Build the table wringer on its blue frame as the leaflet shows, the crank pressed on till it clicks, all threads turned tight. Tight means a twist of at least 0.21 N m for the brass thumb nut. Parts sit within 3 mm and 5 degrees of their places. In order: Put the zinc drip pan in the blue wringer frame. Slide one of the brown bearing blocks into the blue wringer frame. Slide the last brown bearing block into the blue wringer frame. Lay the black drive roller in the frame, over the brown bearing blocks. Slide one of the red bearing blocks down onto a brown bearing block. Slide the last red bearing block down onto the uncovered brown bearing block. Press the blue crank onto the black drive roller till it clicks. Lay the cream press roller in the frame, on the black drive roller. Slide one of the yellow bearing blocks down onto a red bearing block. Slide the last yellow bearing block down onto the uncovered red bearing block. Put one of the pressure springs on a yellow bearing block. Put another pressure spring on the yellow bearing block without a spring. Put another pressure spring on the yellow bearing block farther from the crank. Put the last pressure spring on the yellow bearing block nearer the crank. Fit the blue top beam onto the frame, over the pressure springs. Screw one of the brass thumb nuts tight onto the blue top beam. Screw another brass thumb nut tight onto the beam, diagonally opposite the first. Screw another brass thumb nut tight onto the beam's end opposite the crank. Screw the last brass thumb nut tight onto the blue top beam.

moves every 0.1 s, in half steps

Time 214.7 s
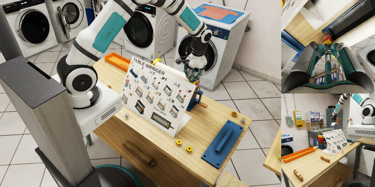C542 R568664466500600500566500575014t500487646i513496647m508512647r490513646l486496647e497540425

R496510497
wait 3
Rt500506497i494503497m495492495r503494497l509503495
R499500498t500501500i499500500m500499500r500499500l501500500
Rt500499500i501500500m500501500r500501500l499500500
Rr500501500
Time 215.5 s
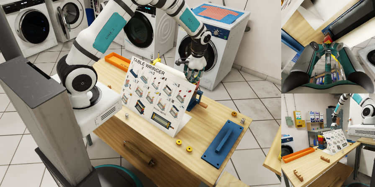C542 R568665466500600500566500575016t500485647i514496648m509514647r490514647l485496648e497540426

Rt500499499i501500499m500500499r499501499l499500499
Ri501500499m501501499
Rt500495500i505499500m504504500r497504500l495498500
Rt500490500i510497500m506507500r495506500l491496500
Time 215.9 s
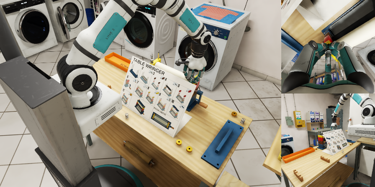C542 R568665466500600500566500575020t500483646i515495647m510515647r489516646l483495647e498541426

Rt500489500i511496500m507508500r494508500l490496500
Rt500493500i508497500m504505500r496505500l493497500
Ri504498500r498502500l497499500
hold
